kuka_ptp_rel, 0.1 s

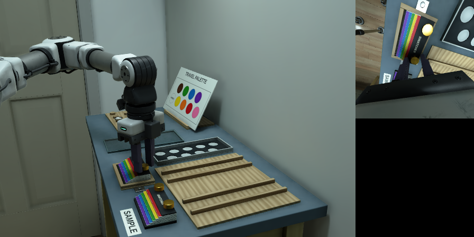R joints -67 94 89 135 86 88 167, 583 0 44, 0 0 -100, 81 58 0, 30. Torso joints 572. Base. Camera 460 -749 407, 26 91 -31, 96 -28 -2

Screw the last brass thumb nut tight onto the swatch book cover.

PTP_REL {A1 0.00, A2 0.08, A3 0.03, A4 -0.01, A5 -0.03, A6 -0.08, A7 -2.00}
GRIP(36.5)
